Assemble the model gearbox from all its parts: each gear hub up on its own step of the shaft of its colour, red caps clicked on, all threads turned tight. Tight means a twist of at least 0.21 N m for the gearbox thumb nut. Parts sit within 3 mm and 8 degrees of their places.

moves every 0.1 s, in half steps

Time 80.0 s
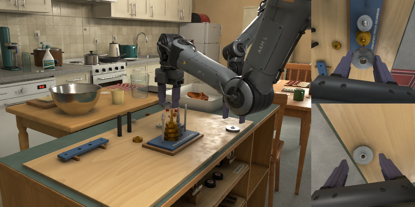C514 R585595538499600500437499578074e629479577 L514569496500600500577500437050e558541422

L527500530500466500500
L525500529500468500500
L523500525500472500500
L515500518500478500500
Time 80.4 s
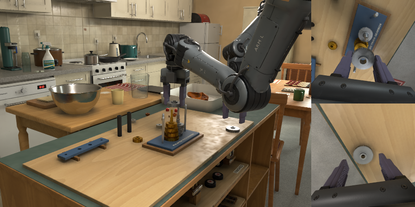C514 R585595538499600500437499578074e629479577 L519569502500600500591500458050e557540424

L508500510500488500500
L504498505
hold
L500498500500500500500
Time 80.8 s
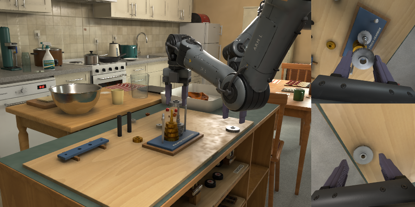C514 R585595538499600500437499578074e629479577 L521569504500600500593500463050e557540425

hold
hold
Le493500496
Le482498492
Le475498492
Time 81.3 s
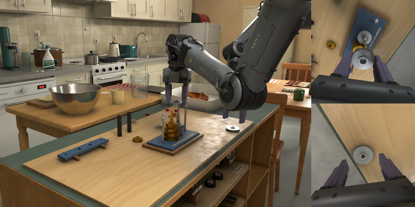C514 R585595538499600500437499578074e629479577 L521569504500600500593500463050e555540424

R500500500 Le474496494
Le473494496
Le471494497
Le472492500
